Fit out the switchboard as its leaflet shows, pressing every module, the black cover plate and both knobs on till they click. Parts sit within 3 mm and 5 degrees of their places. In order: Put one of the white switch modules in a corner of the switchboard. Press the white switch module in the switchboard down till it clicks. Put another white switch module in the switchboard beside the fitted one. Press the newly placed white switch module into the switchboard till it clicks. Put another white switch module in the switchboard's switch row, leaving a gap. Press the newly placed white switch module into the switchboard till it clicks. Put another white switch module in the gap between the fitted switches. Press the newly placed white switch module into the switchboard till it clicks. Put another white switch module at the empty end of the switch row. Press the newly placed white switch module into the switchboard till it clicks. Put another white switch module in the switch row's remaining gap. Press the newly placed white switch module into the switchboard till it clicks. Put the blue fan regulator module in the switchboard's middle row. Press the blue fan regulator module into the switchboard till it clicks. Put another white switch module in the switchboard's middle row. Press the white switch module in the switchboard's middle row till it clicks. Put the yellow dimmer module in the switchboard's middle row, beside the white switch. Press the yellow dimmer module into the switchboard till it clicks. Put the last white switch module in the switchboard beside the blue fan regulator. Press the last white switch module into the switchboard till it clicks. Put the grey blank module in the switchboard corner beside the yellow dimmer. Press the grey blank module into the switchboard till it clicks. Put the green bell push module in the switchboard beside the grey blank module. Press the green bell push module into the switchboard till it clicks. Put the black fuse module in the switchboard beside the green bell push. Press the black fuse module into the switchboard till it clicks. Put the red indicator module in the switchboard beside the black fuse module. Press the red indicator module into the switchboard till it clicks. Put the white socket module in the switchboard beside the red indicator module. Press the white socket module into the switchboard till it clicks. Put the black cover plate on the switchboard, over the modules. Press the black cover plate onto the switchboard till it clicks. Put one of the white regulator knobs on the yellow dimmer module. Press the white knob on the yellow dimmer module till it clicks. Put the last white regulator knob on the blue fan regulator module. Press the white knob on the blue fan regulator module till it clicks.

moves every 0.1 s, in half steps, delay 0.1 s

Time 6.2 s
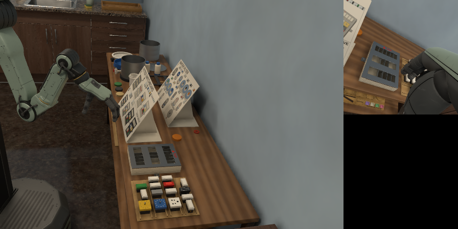C530 R444672532500600500600500491116t519487648i527625649m505626650r484626645e366684547

hold
Rm500498500
Ri497500500m500477498r500488501
Ri495500500m501448482r500451492
Ri493500499m502435455r502430465
Rm502452449r503439437
Rm502479463r504471444
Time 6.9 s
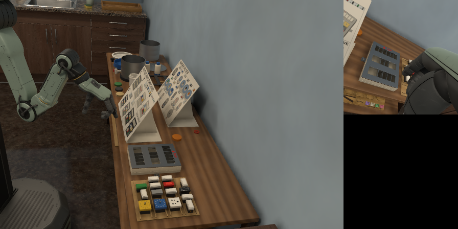C530 R444672532500600500600500491087t519487648i521622649m506563620r483564625e366684547

Rm501495485
Rm501498492r500500491
Ri499500500m500500494
R505502513500494500500t500503501i500497500m500500496
R516504535500482500500t500507501i500494500
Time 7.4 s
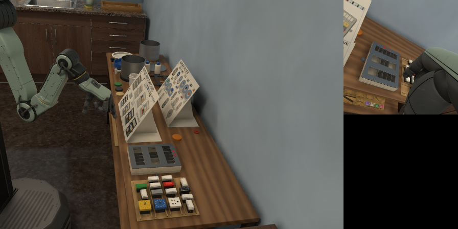C530 R444672532500600500600500492081t520487647i519620650m508552590r487548580e366684547

R524506553500472500500t500510501i500491500
R527506565500466500500t500511501i500491500
R528508570500464500500t500510500i500490500
R526508573500464500500t500511500i500489500
R526508575503464499500t500510500i500489500
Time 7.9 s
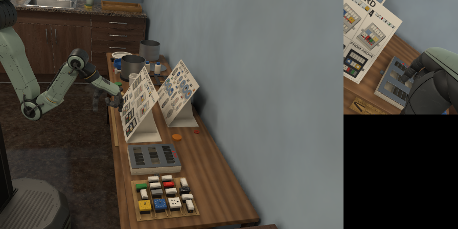C530 R451674548499600499598501521059t520502649i520606650m508553590r487548580e369683549

R523508576503464499500t500510500i500489500
R519508575501464498500t500510500i500496500
R515508575501464498500t500509500i500495500
R512506576502464501500t500501500i500495500m500500499r500500499
R510506577502462501500t501512499i502482498m500500497r500500497
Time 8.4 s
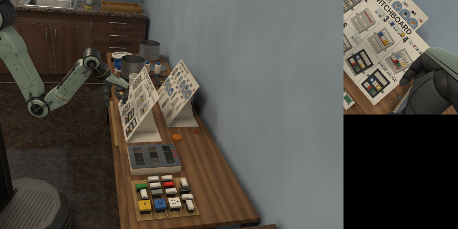C530 R457676570500600499585501553038t520517649i520594650m508553590r487548580e374681554

R505508578503462499500t500501500i500499500m500500499r499500500
R503508577503464499500i500502500m500500501r500500501
R501506578502464501500t499498500i498509501
R498506579500464500500
R496508578501464498500
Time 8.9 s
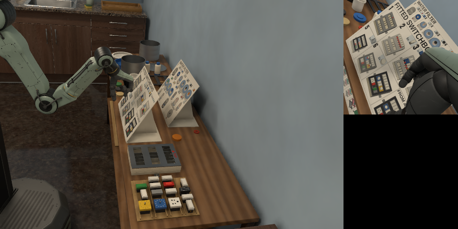C530 R458678591499600499561501579034t520519649i520591650m508553589r487548580e380679559

R492508577503464499500
R489506575502464501500
R489506575502464501500
R484508576502464501500
R481506574503464499500
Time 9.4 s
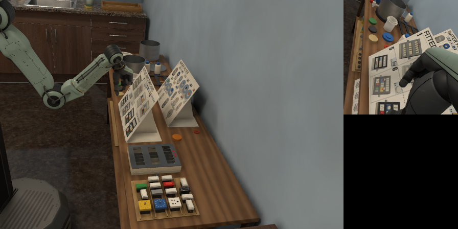C530 R455680613500600499530501595034t519520649i519592650m508553590r487548580e385676567

R479506573501464498500
R476506575500464500500
R474506574502464501500
R475508572502464501500
R477506562502468501500
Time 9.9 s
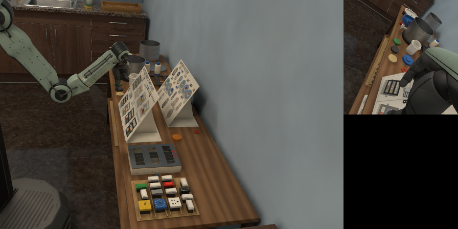C530 R449682634500600500495501600034t519520649i519592650m508553590r487548580e388672576

R481504546502476501500
R489500528502486501500
R496500509
hold
hold
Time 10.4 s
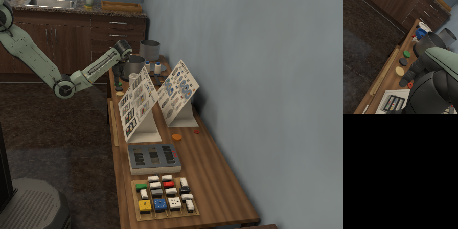C530 R445683643500600500479500598034t519520649i519592650m508553590r487548580e391670582

hold
B500500498
B500500492
B500500484
B500500476
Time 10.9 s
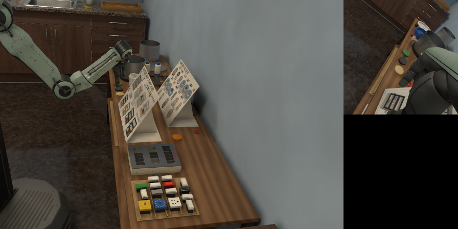C530 R447683641500600500481500598034t519520649i519592650m508553590r487548580e391670581

B500500469
R501500498 B500500463
B500500457
B500500451
R500500498 B500500445
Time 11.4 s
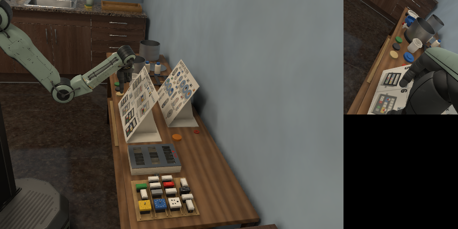C530 R457683622500600500495500600034t519520649i519592650m508553590r487548580e393670572

B500500441
B500500438
R500498500 B500500437
B500500435
B500500434
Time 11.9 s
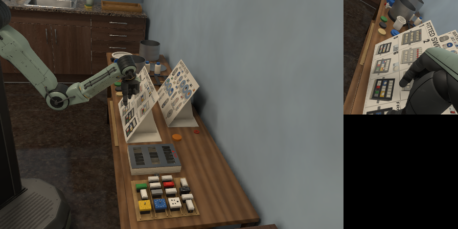C530 R468683587500600500518500598034t519520649i519592650m508553590r487548580e394670555

B500500434
B500500435
B500500438
B500500441
B500500445
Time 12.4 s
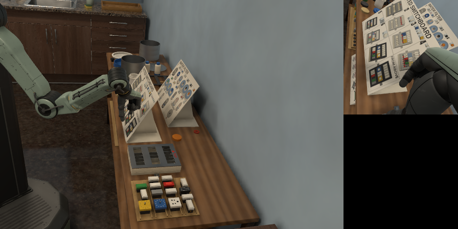C530 R470683549500600501542500591034t519520649i519592650m508553590r487548580e391670536

B500500449
B500500455
B500500461
B500500468
R501500502 B500500475
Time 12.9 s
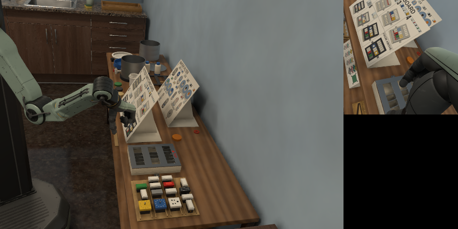C530 R466683523500600501557500582034t519520649i519592650m508553590r487548580e385670523

B500500482
R499500503 B500500490
B501500497
R501500502 B507500500
B515500501
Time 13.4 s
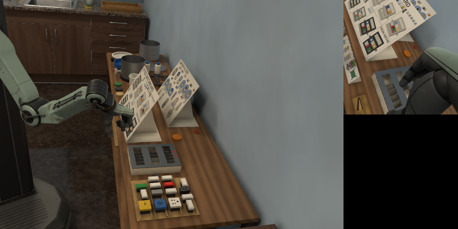C530 R465683516500600500561500579034t519520649i519592650m508553590r487548580e383670519

B524500500
R502502495500500500500 B533500500
B540500500
B546500499
B552500499
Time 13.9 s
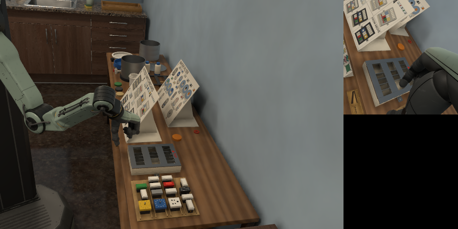C530 R474683502500600500561500579034t519520649i519592650m508553590r487548580e391670507

B556500499
B559500499
B560500499
R500500500 B560500499
B558500499
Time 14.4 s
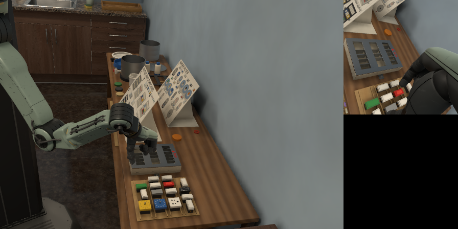C530 R493683475500600500562500579034t519520649i519592650m508553590r487548580e409670481

B555500499
B551500499
B545500499
B539500499
B532500499
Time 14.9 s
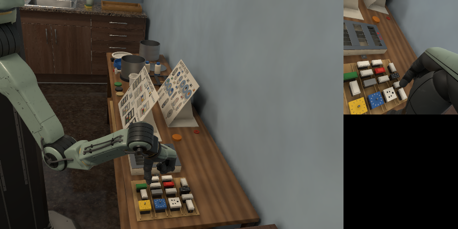C530 R509683451500600500562500579034t519520649i519592650m508553590r487548580e426670457

B523500499
B514500500
hold
hold
hold
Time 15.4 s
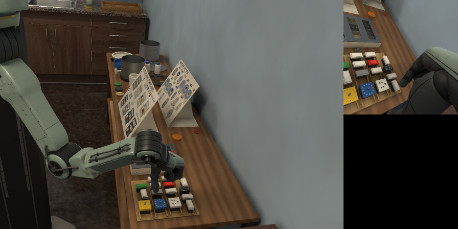C530 R514683444500600500562500578034t519520649i519592650m508553590r487548580e432670447

hold
hold
E502500
E519500
E549500
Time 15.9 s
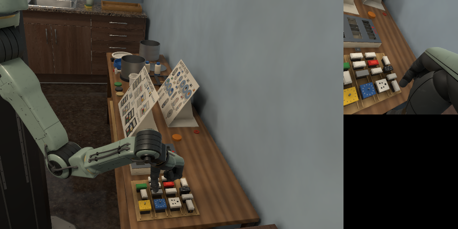C530 R514683444500600500562500579034t519520649i519592650m508553590r487548580e432670447

E581500
E603500
E608500
E592500
E559500
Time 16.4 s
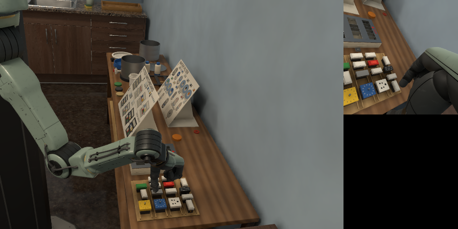C530 R514683444500600500562500579034t519520649i519592650m508553590r487548580e432670448

hold
hold
hold
hold
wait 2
R510500528500488500500t500503500i500497500
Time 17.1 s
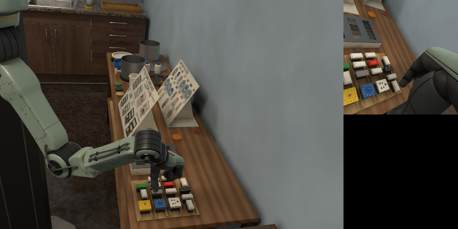C530 R514683444500600500562500579034t519520649i519592650m508553590r487548580e432670448

R521500557500476500500t500506500i500494500
R528500578500470500500t500510500i501491500
R530500589502466500500t500511500
R530508591502462500500t500504500i501493500
R531518587502462498500t500503500i500495500
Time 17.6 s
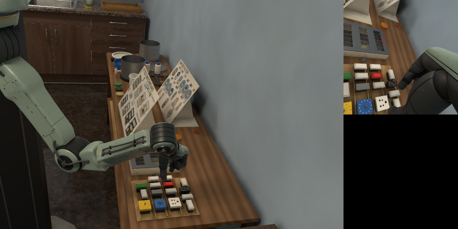C530 R520683460500600501543500590021t519529649i520585650m508553590r487548580e439666453

R528538578502464498500t500502499i500494499r500500499
R523558568502464498500t501514497i502485496m500500497r500500497
R516576549502464498500t500501500i500499500m499500500r499500500
R508588529500462498500t501504499i501495499m500500499r500500499
R505590511500464498500t500494502i499507502m500500502r500500502
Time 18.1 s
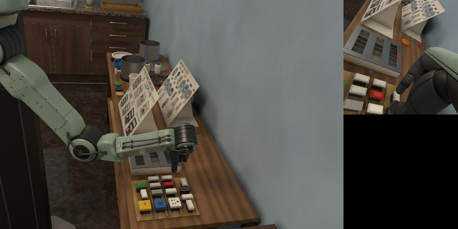C530 R526696480499600502508498600004t520539647i522572648m508553588r487549578e447661461

R502586502502468500500
R500574500502472500500t499496501r500500501
R500556500500478498500
R500530500500488498500
hold
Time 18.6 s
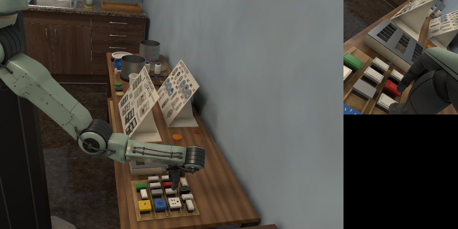C530 R527718482499600503479497598014t520533649i521578650m508553590r487548580e454654462

R500500498
hold
hold
R498510500
R498522500498500498500
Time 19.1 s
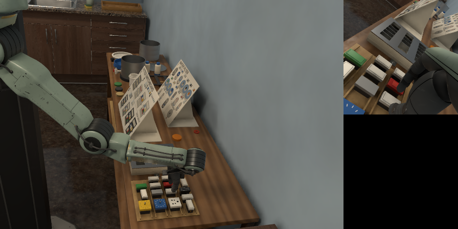C530 R527719482499600503477497597014t519533649i521578650m508553590r487549580e455654462

R498526500
R498522500
R500518500
R500514500
R500510500
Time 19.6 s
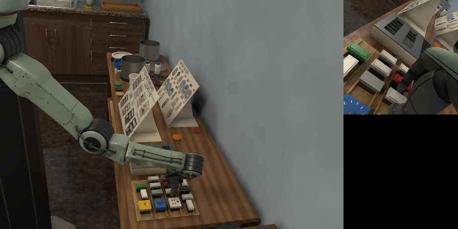C530 R527725482500600502477498597014t519533649i521578650m508553590r487549580e455654462

R500506500
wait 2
Rt500501500i500499500
Rt500505500i500495500
hold
Rt500505500i500495500
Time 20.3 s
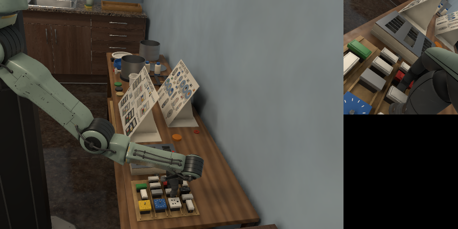C530 R527727482500600502477498597012t519534649i521577650m508553590r487549580e455654462

Rt500502499
Rt501509497i502490497m500500497r500500498
Rt502515495i503484494m500499496r500500496
Rt502519494i503481493
R500498500m500500496r500500496
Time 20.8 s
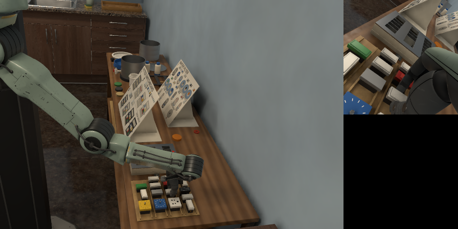C530 R527727482500600502477498597007t520537648i521573650m508553587r487549578e455654462

R500476500m500500496r500500497
R500450500m500500496r500500497
R501438506m500500496r500501497
R500438516
R499448538m500500496r500501497
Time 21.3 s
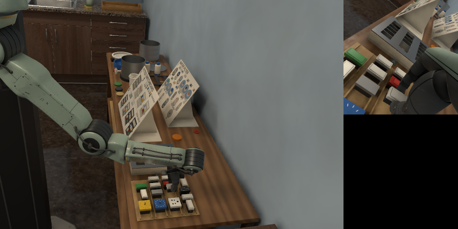C530 R527718482500600502477498597006t519537648i521573650m508552582r487549573e454655463

R500462561
R500474579m500500497r500501497
R498484589
R500494593m500501498r500501498
R499498595502500500500
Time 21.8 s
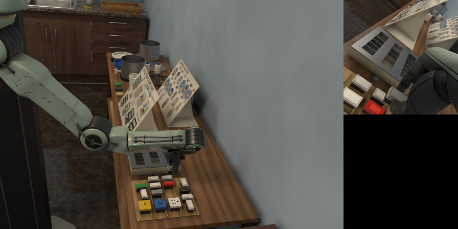C530 R527708499500600502477498597006t519537648i521573650m508552577r487550569e453656471

R499504595
R500510593
R498518572
R499524550
R501522526
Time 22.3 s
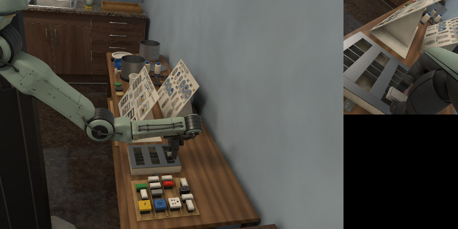C530 R527710524499600502477498597007t519537648i521573650m508553576r487551568e454655482

R501516508
hold
R498502500
hold
R500500500
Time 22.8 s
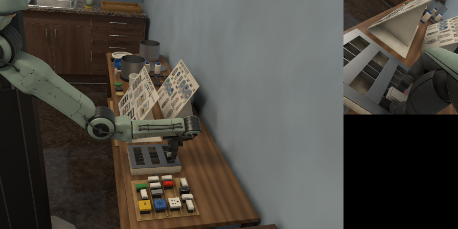C530 R527714528499600502477498597007t519537648i521573650m508553576r487551568e454654484

hold
R503500496500504500500
R503500494500506500500
R501504496500506500500
R500510498
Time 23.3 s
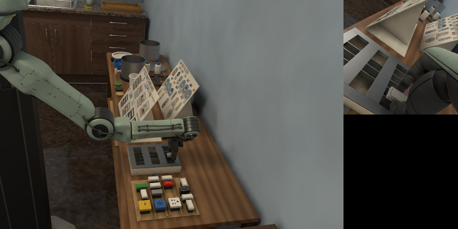C530 R527714527500600502480498598007t519537648i521573650m508553576r487551568e454655484

R500518498
R500524500
R500526500
R498522500
R500514500
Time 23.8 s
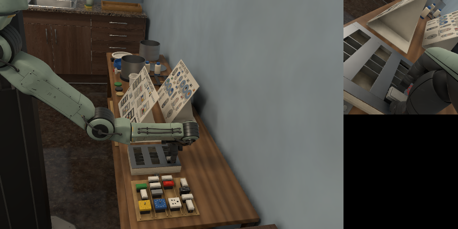C530 R527720527499600502481497598007t519538648i521573650m508553576r487551568e454655483

hold
hold
hold
R498500500t502516495i502485495m500501500r500501500
R498498500t501507498i501494498
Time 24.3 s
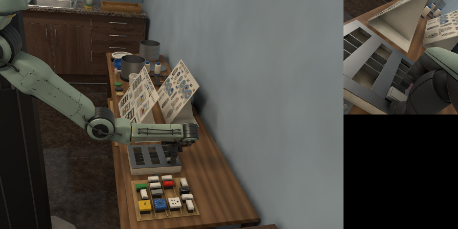C530 R527721527500600502481498598007t519538648i521573650m508553576r487551568e454655483

R500496500t500499500i500501500m500499500r500499500
Rm500499500r500499500
R500494500t500499500
R500490500i500500499
R500476500t500498500i499502500
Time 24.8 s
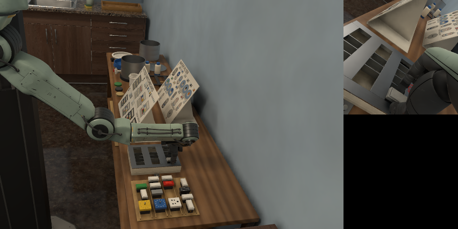C530 R527720527500600502481498598010t519535648i521575650m508553576r487551568e454655483

R501462496498500500500t500494500i499507500m500500502r500499502
R506470473488500498500t500490500i498511500m500500505r500499506
R513488451480500497500t500488500i499512500m500497507r500499506
R512502459486500498500t500489500i499511500m500499508r500499507
R507510479t500494500m500500508r500499506
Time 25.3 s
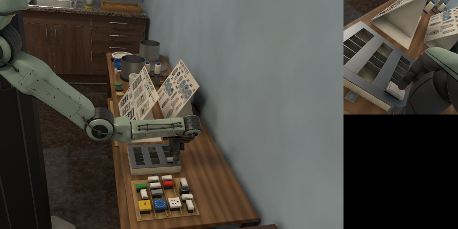C530 R529714520501600493481507598026t519525648i519587650m508551582r487549573e454655483

R503518492m500502506r500499505
R500522498
R498524500
R498528500r500500501
R500528498i500503501
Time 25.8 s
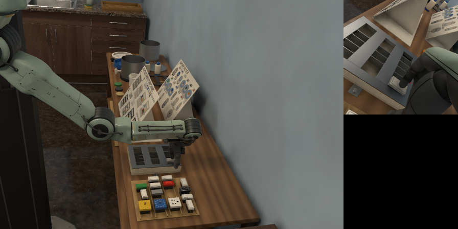C530 R529717518502600494481506598033t519520648i519590649m508553589r487548579e455654482

hold
Ri500504501
Ri499504501
R500516500i499502501
R498500498496504499500t501501501
R501482496496510499500
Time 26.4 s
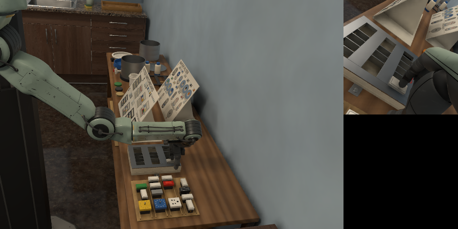C530 R530718518501600494481506598033t519520648i520590650m508553589r487548580e455653482

R506474485498520500500t500501500
R510478473500530500500i500499500
R511488465502534500500
R513492463502536500500
R513496463502538500500
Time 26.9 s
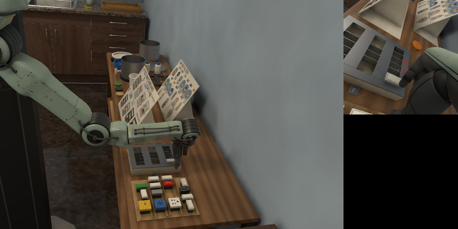C530 R531713513500600494502506600032t519521649i519592651m508553589r487548580e451658478

R515496462502538498500
R513498461502536498500
R513498461502536498500
R513500461502538498500
R513500461502538498500
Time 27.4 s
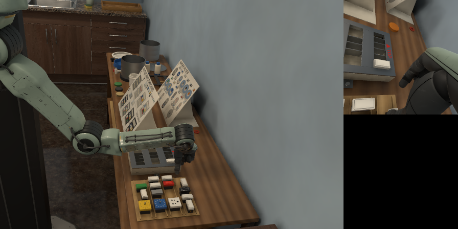C530 R535712503498600497537504593032t519521648i519591651m508553589r487548580e444664473

R513500463500536498500
R513500461500536498500
R513500461502536498500
R513502461503536496500
R511504463501536496500
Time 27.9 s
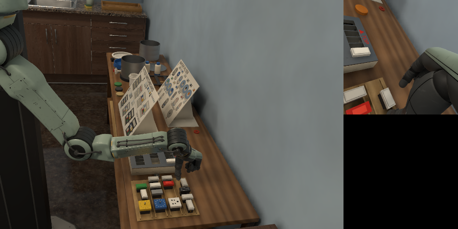C530 R539712492498600499568502573032t519521648i519591651m508553589r487548580e438669470

R511506463500538498500
R513508463500538498500
R513510463501536496500
R510516467501536496500
R510520471498534498500
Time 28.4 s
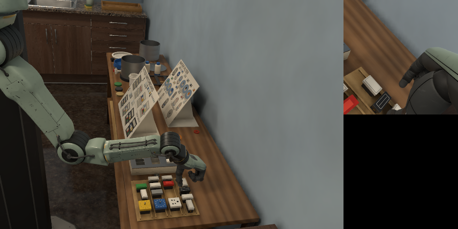C530 R543714482501600501589499545032t519521648i519591651m508553589r487548580e433672468

R507520481498528498500
R503520492498520498500
R500512498498510498500
hold
R498500500500500500500
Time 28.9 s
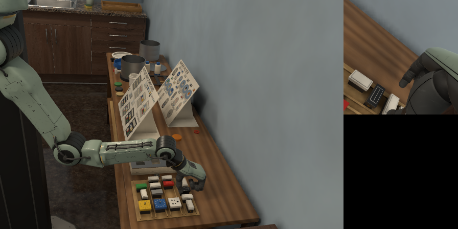C530 R544719477502600501597498523032t519521648i519591651m508553589r487548580e430675469

hold
R500502500
R500512500500502500500
R498522498
R498524498500502500500
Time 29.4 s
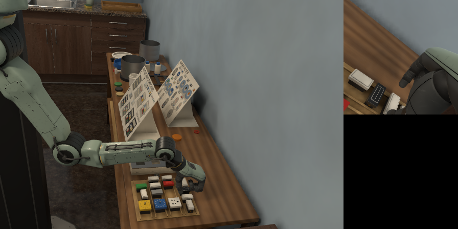C530 R544721477502600501598498522032t519521648i519591651m508553589r487548580e429675469

R500522498
R500518500
R500514500
R498512500
R498512500
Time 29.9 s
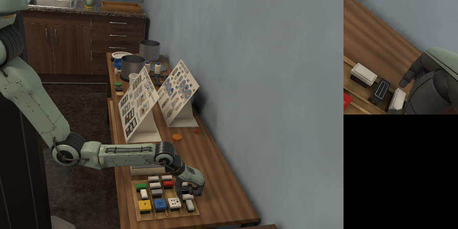C530 R544726477502600501598498521031t519522648i519591651m508553589r487548580e429675469

hold
R500502500
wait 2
Rt500501500i500496499
Rt500504500i500493499
hold
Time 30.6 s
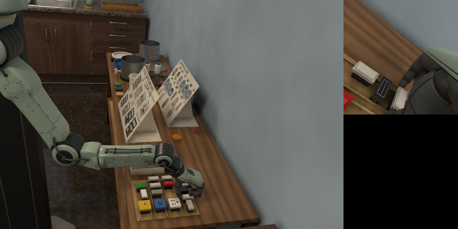C530 R544727477502600501598498521030t519522648i519589650m508553589r487548580e428675469

Rt500504500i500496500
Rt500498500i500496500
Rt501505499i501495499r500500499
Rt501513498i502488498m500500496r500500497
Rt502521496i503484496r500500496
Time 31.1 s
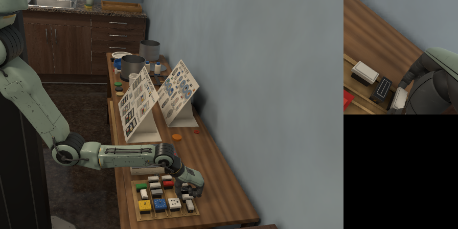C530 R544727477502600501598498521026t519524648i520584650m508553589r487548579e428675469

R500494500i502484496
R500470500t501520496i502482496m500500496r500500496
R500444502
R497434510m500500496r500500497
R493438521m500500496r500501497
